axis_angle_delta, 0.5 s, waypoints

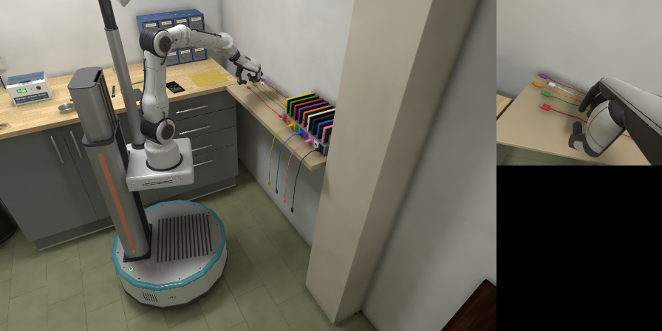R 539 391 970, 4 13 -99, 100 8 5, 13, tips 24 42 155, 25 91 157, 9 62 106, -14 57 94, -30 55 85. Base. Camera 232 -1282 1728, 14 78 -61, 98 -18 -1

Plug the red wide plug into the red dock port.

position: 0.1 9.0 -4.2; rotation: 0.11 0.03 0.99 9.5; gripper: 1.3; thumb: 0.0 0.0 0.0; index: 0.0 0.0 0.0; middle: 0.0 0.0 0.0; ring: 0.0 0.0 0.0; little: 0.0 0.0 0.0
base: 0.0 0.0 0.0
